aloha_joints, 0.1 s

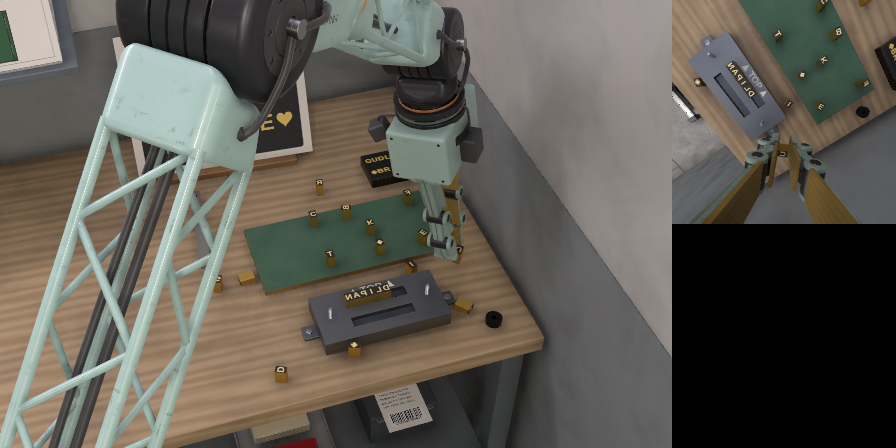R joints -9 39 90 -11 47 -86, 885 81 104, 9 -13 -99, 98 21 6, 15. Torso joints 17. Base. Camera 30 -366 1077, 57 43 -70, 59 -81 -1
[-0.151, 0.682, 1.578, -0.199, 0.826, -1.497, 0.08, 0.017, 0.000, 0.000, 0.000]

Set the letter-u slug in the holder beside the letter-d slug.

[-0.141, 0.686, 1.564, -0.119, 0.878, -1.160, 0.00, 0.017, 0.000, 0.000, 0.000]
